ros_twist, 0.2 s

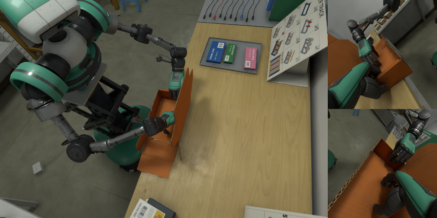R 515 -100 18, 15 0 -99, 9 100 2, 62, tips 15 9 124, 21 85 126, 4 87 125, -12 87 121, -28 89 109. L 501 62 42, 11 -11 -99, -2 99 -12, 4, tips 16 -38 124, 23 -56 125, 5 -57 125, -12 -58 120, -27 -59 109. Base. Camera 744 -468 889, -28 44 -85, 94 31 -15

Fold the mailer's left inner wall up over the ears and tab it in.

right_twist: {linear: {x: 0.000, y: 0.000, z: 0.000}, angular: {x: 0.00, y: 0.00, z: 0.00}}
right_gripper: {position: 0.067}
right_thumb: {thumb_x: -0.001, thumb_y: -0.004, thumb_z: -0.004}
right_index: {index_x: 0.000, index_y: 0.000, index_z: 0.000}
right_middle: {middle_x: 0.000, middle_y: 0.000, middle_z: 0.000}
right_ring: {ring_x: 0.000, ring_y: 0.000, ring_z: 0.000}
right_little: {little_x: 0.000, little_y: 0.000, little_z: 0.000}
left_twist: {linear: {x: 0.000, y: 0.000, z: 0.000}, angular: {x: 0.00, y: 0.00, z: 0.00}}
left_gripper: {position: 0.000}
left_thumb: {thumb_x: 0.000, thumb_y: 0.000, thumb_z: 0.000}
left_index: {index_x: 0.000, index_y: 0.000, index_z: 0.000}
left_middle: {middle_x: 0.000, middle_y: 0.000, middle_z: 0.000}
left_ring: {ring_x: 0.000, ring_y: 0.000, ring_z: 0.000}
left_little: {little_x: 0.000, little_y: 0.000, little_z: 0.000}
cmd_vel: {linear: {x: 0.000, y: 0.000}, angular: {z: 0.00}}
